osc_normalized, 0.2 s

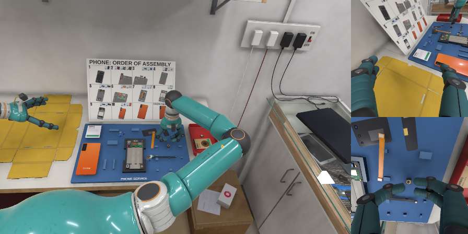R 489 -364 45, 0 -1 -100, 7 -100 1, 15, tips 0 -17 130, 12 15 131, -12 15 131. L 580 127 155, 43 -75 -50, -90 -40 -18, 126, tips 0 75 145, 12 -74 147, -12 -74 147. Base. Camera -247 -166 849, 73 -21 -65, -19 -98 11

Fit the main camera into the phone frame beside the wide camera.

[-0.001, 0.000, -0.019, 0.000, 0.000, 0.000, 0.76, 0.000, 0.000, 0.000, 0.000, 0.000, 0.000, 0.000, 0.000, 0.000, 0.000, 0.000, 0.000, 0.000, 0.000, 0.000, -1.00, 0.000, 0.000, 0.000, 0.000, 0.000, 0.000, 0.000, 0.000, 0.000, 0.000, 0.000, 0.000]
